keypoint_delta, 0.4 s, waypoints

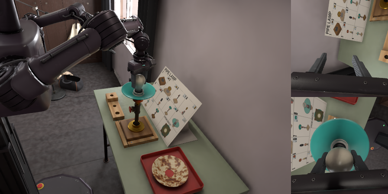R 7 519 869, 0 100 0, -75 0 -66, 57. L -128 455 1155, 76 65 7, -60 74 -32, 64. Base. Camera 846, 4 57 82, 100 -7 0

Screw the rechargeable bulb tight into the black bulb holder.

R501500499512500449485500552 L500500500 B500500500
